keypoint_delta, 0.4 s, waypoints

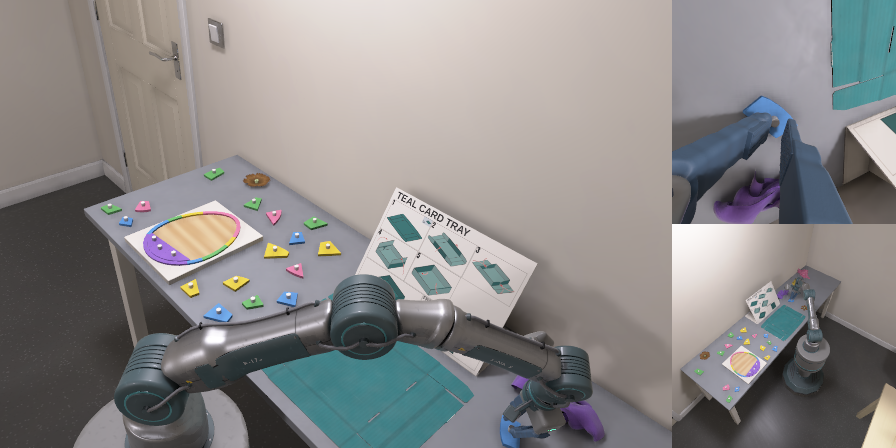R 417 973 703, -7 95 31, -22 -32 92, 17. Base. Camera 1768, 3 57 82, 100 -5 0

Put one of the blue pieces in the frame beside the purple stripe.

R497522502 B500500500
